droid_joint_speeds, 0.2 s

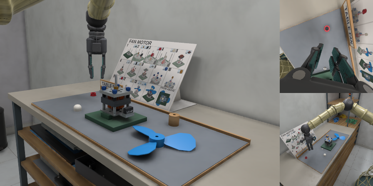R joints 119 9 51 74 -50 -71 9, 856 53 128, -1 -1 -100, 64 -77 0, 30. Torso joints 518. Camera 52 -647 326, 83 50 -26, 52 -85 3

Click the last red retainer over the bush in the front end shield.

[-0.32, -0.31, 0.04, -0.50, -0.03, -0.03, -0.01, 0.73, 0.000]
